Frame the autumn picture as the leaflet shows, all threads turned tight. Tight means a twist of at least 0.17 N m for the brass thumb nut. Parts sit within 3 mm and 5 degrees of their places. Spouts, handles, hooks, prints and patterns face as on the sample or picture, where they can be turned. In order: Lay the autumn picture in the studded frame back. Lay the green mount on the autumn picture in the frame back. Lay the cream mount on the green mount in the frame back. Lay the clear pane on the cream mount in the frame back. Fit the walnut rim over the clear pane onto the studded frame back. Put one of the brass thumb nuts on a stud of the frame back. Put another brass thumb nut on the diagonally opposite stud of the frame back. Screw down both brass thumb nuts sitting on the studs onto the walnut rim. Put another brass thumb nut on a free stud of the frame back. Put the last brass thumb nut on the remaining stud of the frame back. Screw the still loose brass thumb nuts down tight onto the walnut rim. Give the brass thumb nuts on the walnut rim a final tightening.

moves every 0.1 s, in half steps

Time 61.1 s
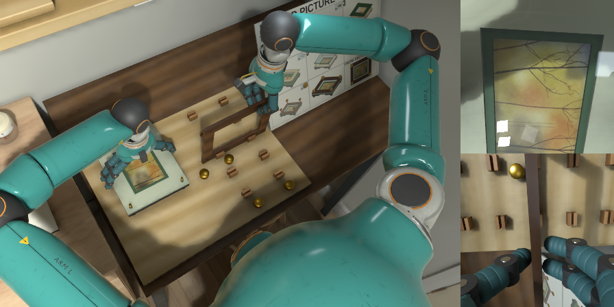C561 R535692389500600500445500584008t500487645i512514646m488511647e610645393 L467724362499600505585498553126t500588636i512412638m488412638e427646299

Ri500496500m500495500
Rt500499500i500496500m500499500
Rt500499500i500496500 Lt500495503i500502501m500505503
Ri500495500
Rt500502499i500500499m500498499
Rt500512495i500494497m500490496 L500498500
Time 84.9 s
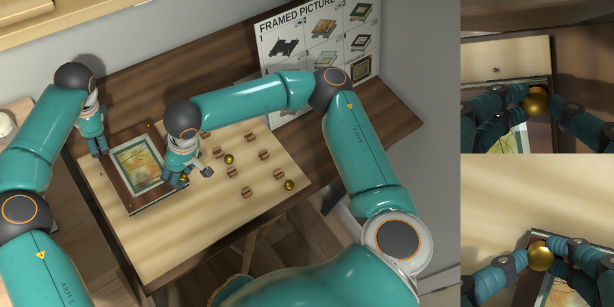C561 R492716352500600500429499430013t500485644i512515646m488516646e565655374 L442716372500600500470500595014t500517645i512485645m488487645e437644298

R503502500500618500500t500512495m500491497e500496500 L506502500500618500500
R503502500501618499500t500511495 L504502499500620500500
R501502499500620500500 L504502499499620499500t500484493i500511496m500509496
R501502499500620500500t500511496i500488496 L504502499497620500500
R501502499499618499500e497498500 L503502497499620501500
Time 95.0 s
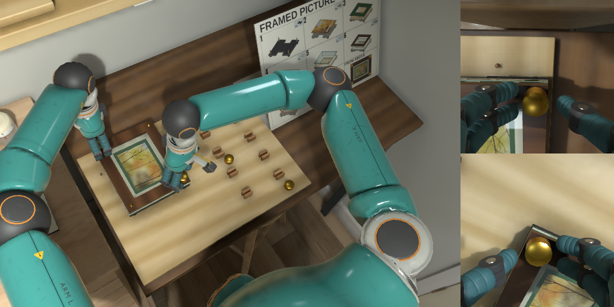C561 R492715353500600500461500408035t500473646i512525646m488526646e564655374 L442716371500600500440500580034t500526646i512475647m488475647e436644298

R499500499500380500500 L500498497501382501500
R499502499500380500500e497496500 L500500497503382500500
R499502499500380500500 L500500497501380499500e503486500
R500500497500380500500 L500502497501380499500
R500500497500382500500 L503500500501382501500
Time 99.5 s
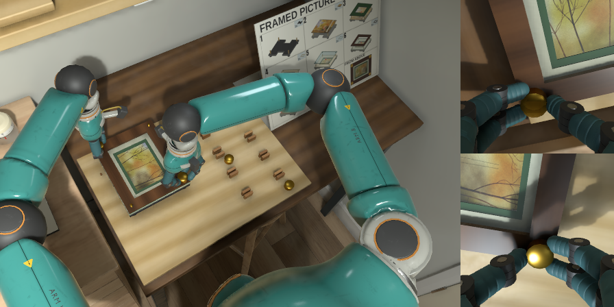C561 R492716351500600500573500568015t500484645i512517646m488515646e564657374 L442716371500600500521500402015t500516645i512485646m488483646e433650297

R499498501500504500500t500499500i500501500m500501500 L500498500500504500500t500501500i500499500m500499500
R500498500500484500500t500498500i500502500m500502500 L500498500500484500500t500502500i500498500m500498500
R501498501500464500500t500497500i500503500m500503500 L501498501500464500500t500503500i500497500m500497500
R501498501501430501500t500496500i500504500m500504500 L501498501500430500500t500504500i500496500m500496500
R503500500500398500500t500492500i500507500m500508500 L501498501501398501500t500507500i500491500m500492500e506488503
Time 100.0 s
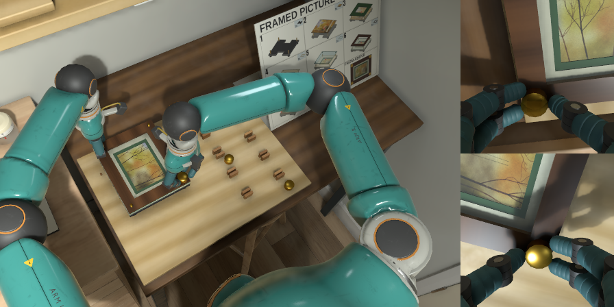C561 R492715351500600500553500585022t500480645i512520646m488518646e564657374 L443716371500600500546500411022t500520645i512481647m488480646e434649297

R503500500500384500500i500505500 L501500501501384501500i500493500m500495500
R503500500500382500500 L501498504503382500500t500505500
R503500500500380500500e501494501 L500502503500380500500
R501498501500380500500 L499498501500382500500
R500498503500382500500 L499498501503382500500
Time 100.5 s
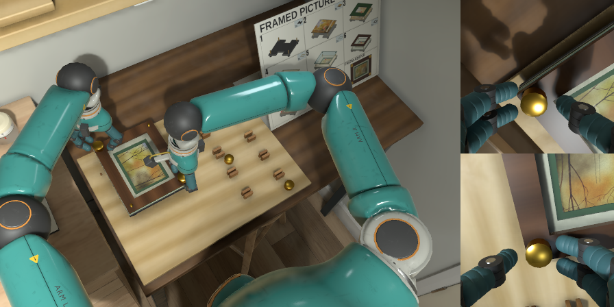C561 R493715352500600500449500586035t500473645i512525646m488525646e565656374 L443716371500600499600500499035t500526645i512474647m488475646e435648298

R500498503500380500500 L496496501503380500500
R500500503500380500500e500496500 L497500500500382500500
R499500501500380500500 L499500501500382500500e507488501
R499500501500382500500 L499500501501382501500
R499500501500382500500 L497500500501382501500
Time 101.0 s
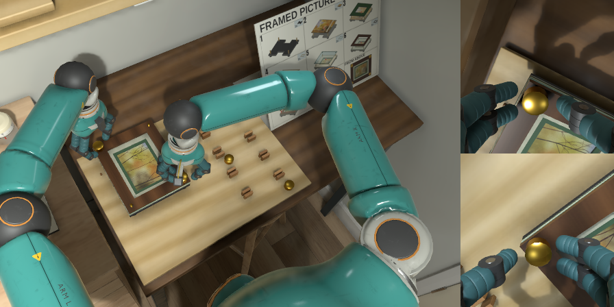C561 R493715352500600500400500493035t500473645i512525646m488525646e565655374 L442715372500600500546500589035t500526645i512474647m488475646e436645298

R499502501500382500500 L499500499503382500500
R497500500500382500500e497496500 L499498499503382500500
R497500500500380500500 L497500497500380500500
R497498500500380500500 L499500496500382500500
R499500499500380500500 L500500497501382501500
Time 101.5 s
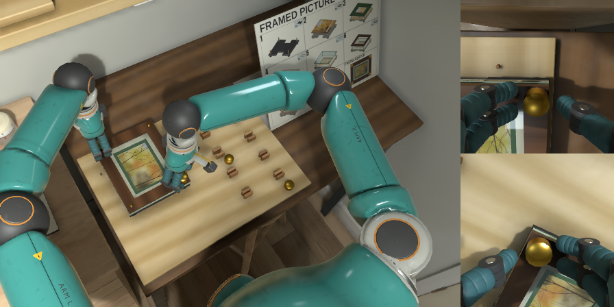C561 R492715352500600500462500407035t500473645i512525646m488525646e564656374 L442716371500600500441500581035t500526645i512474647m488475646e436644298

R499500499500382500500e499494499 L500500497503382500500
R499500499500382500500 L501500499501380499500
R499500499500382500500 L501500499501382499500
R500504497500382500500 L501504499500382500500
R499502499501380501500e500496500 L501500499501382501500e504484501
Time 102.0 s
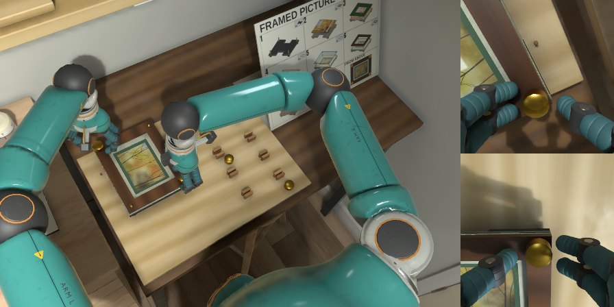C561 R492715352500600500566500425035t500473645i512525646m488525646e564656374 L442716371500600500401500483035t500526645i512474647m488475646e436641297

R500500497500380500500 L503500500501382501500
R501500499500384500500t500504500i500496500m500497500 L503500500501386499500t500497500i500504500m500504500
R501502499500404500500t500511500i500490500m500490500 L501502501501404499500t500492500i500508500m500507500
R501502499500428500500t500503499i500498500m500498500 L500502500500428500500t500497499i500503499m500502499
R500500500500462500500t500502500i500498500m500499500 L501500499500462500500t500498500i500503500m500502500
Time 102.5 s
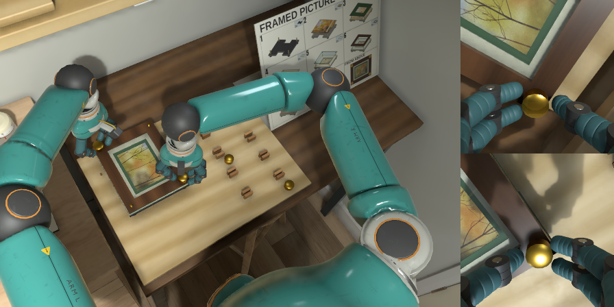C561 R492716351500600500600500509022t500480645i512519647m488520646e564656374 L442716371500600500455500411025t500521645i512479647m488479646e438639298

R500500500500492500500t500504500i500496500m500496500 L500500500500490500500t500496500i500505500m500504500
Rt500504500m500496500 L500500500500502500500t500497501i500504501m500503501
Rt500504500m500496500 Lt500496500i500505500m500504500
Rt500501500i500499500m500501500 Lt500499500i500501500m500501500
Rt500504498i500496498m500498499 Lt500497499i500502499m500503499
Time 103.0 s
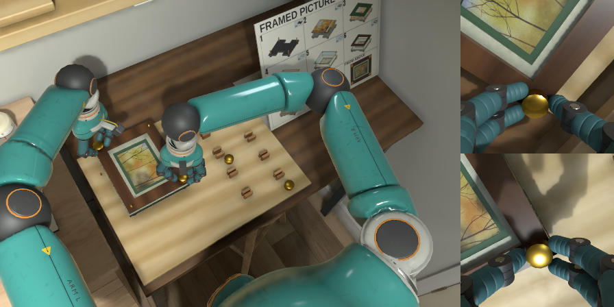C561 R492715351500600500599500512019t500482646i512518647m488518646e564656374 L443716371500600500458500409019t500519645i512484647m488481647e438639298

R500500500500504500500t500508497i500493497m500496498 L499500499500504500500t500496499i500502499
R500500500500520500500t500510496i500492497m500494498 L499500499500520500500
R499500501500542500500e500494500 L499500499500542500500t500496499i500503499m500505499
R499498501500574500500t500507497i500493498m500496499 L499500499500574500500t500496499i500504499
R500498503500604500500t500506498i500494498m500497499 L497500500500602500500t500495498m500506498
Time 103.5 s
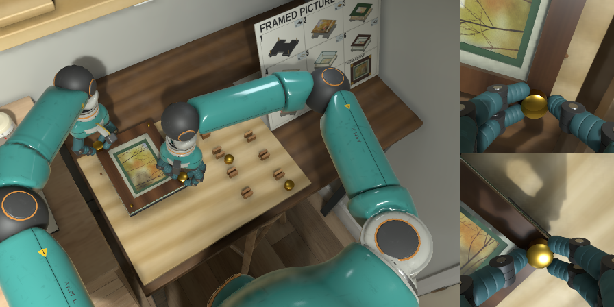C561 R492716352500600500595500470016t500483645i512517647m488516645e563655374 L442716370500600500424500434017t500517645i512485646m488482647e437639298

R500500503500618500500 L499500501497616500500t500494498i500504499m500507498
R501500501500618500500i500493498e500496500 L499500501497620500500
R501498501500618500500 L499500501500620500500t500493498i500504499
R501498501500618500500 L499500501500620500500
R501500501500620500500 L500500500499620501500t500493497m500507498
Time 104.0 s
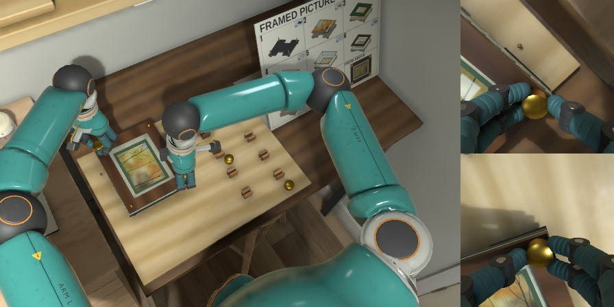C561 R492716352500600500516500401016t500483645i512517647m488516645e564656374 L441716371500600500408500539016t500517645i512486646m488482647e435643297

R501500501500620500500 L501500501497618500500e503504500
R503498500500618500500 L501500501497618500500t500492497
R503498500500618500500i500494498e500496500 L501500501499620499500t500490496i500504498m500508497
R503500500500620500500 L501500501499620499500
R501500499500620500500 L503500500499620499500
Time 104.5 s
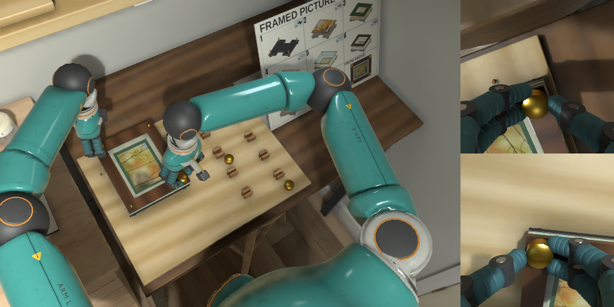C561 R492716352500600500419500442016t500483645i512517647m488516645e564656374 L441716372500600500494500600015t500517645i512487646m488483646e435645298

R501498499500620500500 L503500500499618501500
R501498499500620500500e500496500 L503500500499618501500
R500500497500618500500m500498500 L504498499497620500500
R500500497500618500500 L503500497499620499500
R500500497499620501500 L503500497499620499500
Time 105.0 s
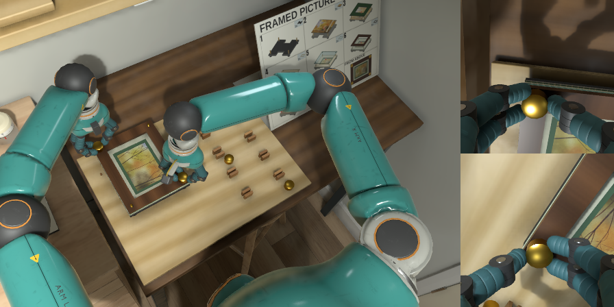C561 R493716352500600500412500547016t500483645i512517646m488516646e565657374 L442716372500600500587500550015t500517645i512486646m488483646e435647298

R500500497500620500500t500507498i500493498m500497499e500498500 L503498497497620500500
R499500499500620500500i500494498 L503500497499618501500
R499500499500620500500t500506498 L501500499500618500500
R499500499500620500500m500498500 L500498497499620499500
R499500499500618500500e497498500 L500498497497620500500
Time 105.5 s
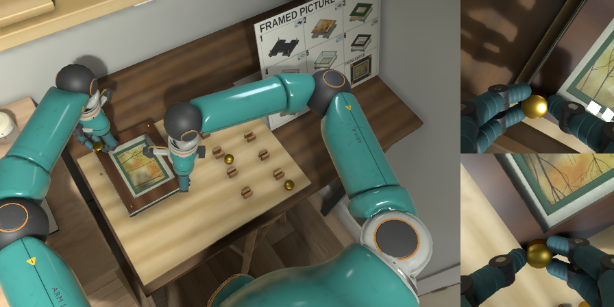C561 R493716351500600500504500600016t500482645i512517646m488516646e565657374 L443716371500600500583500444015t500517645i512486646m488483646e434649297

R499500499500618500500 L500500497499620501500e497498497
R497500500500614500500 L499500499500614500500
R497500500500590500500 L499498499499588499500
R499500501500560500500t500505498i500496498m500498499 L500498500500558500500t500493498i500503499m500506498
R500498500500528500500t500502500i500499500m500499500 L499498501500528500500t500498499i500501499m500502499
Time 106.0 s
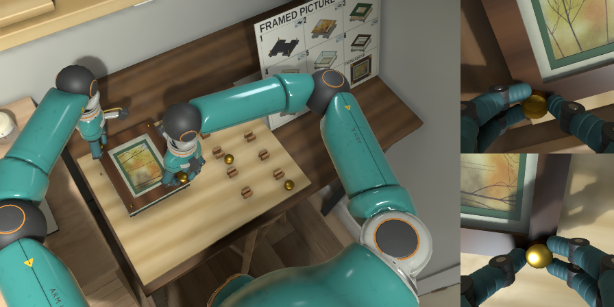C561 R492716351500600500574501567017t500482645i512517646m488516646e564657374 L443716371500600500518500402015t500517645i512486646m488483646e433649297

R500498500501504499500t500499500i500501500m500501500 L499498501500504500500t500501500i500499500m500499500
R500498500500484500500t500498500i500502500m500502500 L500498500500484500500t500502500i500498500m500498500
R500498500500464500500t500497500i500503500m500504500 L500498500501464501500t500503500i500496500m500496500
R503498500500430500500t500496500i500504500m500505500 L501498501501432501500t500504500i500495500m500496500
R503500500500400500500t500494500i500506500m500507500 L501498501500402500500t500507500i500490501m500494500
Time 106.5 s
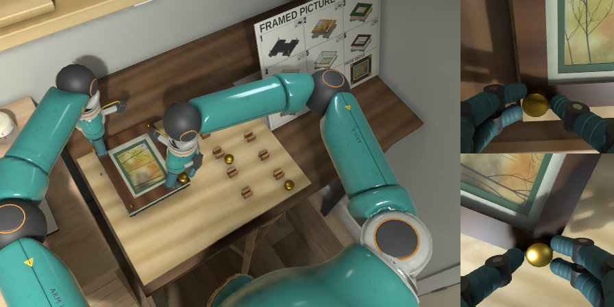C561 R492715351500600500544500590025t500478646i512521647m488520646e564657374 L443716371500600500553500415024t500522645i512482646m488478647e434649297

R503500500500386500500t500495500e504494501 L501500501500388500500t500505500i500492501
R501498501500384500500t500496500 L500500503501384499500m500497500
R501498501500382500500 L500498503503384500500t500502500
R501498501500382500500m500501501 L499498501501384501500e504488501
R501500501500384500500 L499500501500384500500
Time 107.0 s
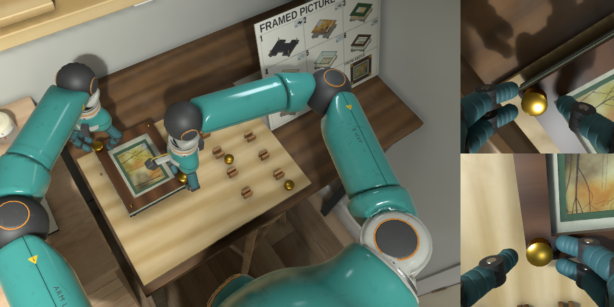C561 R493715352500600500441500581034t500474646i512525647m488525647e565657374 L443716371500600500600500506035t500527645i512475647m488475647e435647298

R500500503500384500500m500501500e500494500 L499500501501384499500
R500500503500382500500 L497500500503384500500
R499498501500382500500 L497498500501384501500
R499500501500382500500 L497500500500384500500
R497500503500384500500e500494500 L497500500500384500500
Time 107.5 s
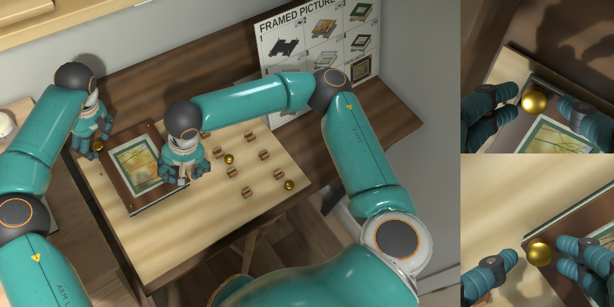C561 R493715352500600500401500484035t500474646i512525647m488525646e565656374 L442716372500600500541500591035t500527645i512475647m488475647e435646298

R499500501500384500500 L499500499501386501500
R497500500500384500500 L499500499501386501500
R497502500500384500500 L499500499503386500500
R497500500500382500500e497496500 L499498499503384500500
R497500500500384500500 L500500497500384500500e504486499
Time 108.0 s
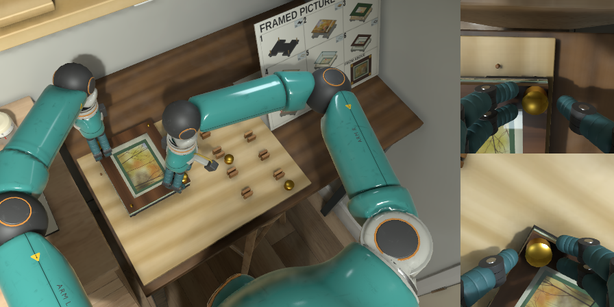C561 R492715352500600500468500405035t500474646i512525647m488526646e564656374 L442715371500600500440500580035t500527645i512475647m488475647e435644297

R499500499500384500500 L500500497500384500500
R500500497500382500500 L501500499503384500500
R500502497500382500500 L501502499503384500500
R499502499500384500500e500496500 L500502497500384500500
R499502499500386500500t500504500i500495500m500496500 L501502499500388500500t500497500i500504500m500504500
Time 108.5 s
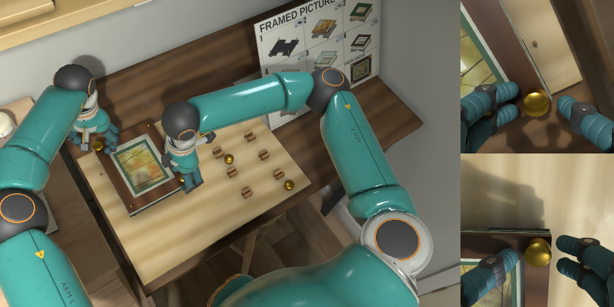C561 R492715352500600500569500428034t500474646i512525647m488525646e564656374 L442716370500600500401500484035t500527645i512475647m488475647e436641298

R500500500500404500500t500510500m500489500 L503500500501406499500t500489500i500510500m500510500
R501502499500428500500t500505500i500494500m500490500 L501500499501430499500t500497500i500502500m500503500
R500500500500462500500t500505500i500494500m500495500 L499500499500462500500t500499500i500502500m500502500
R500500500500492500500t500504500i500494500m500497500 L500500500500490500500t500499500i500501500m500501500
Rt500504499i500498499 L501500501500502500500t500494499i500505499m500505499
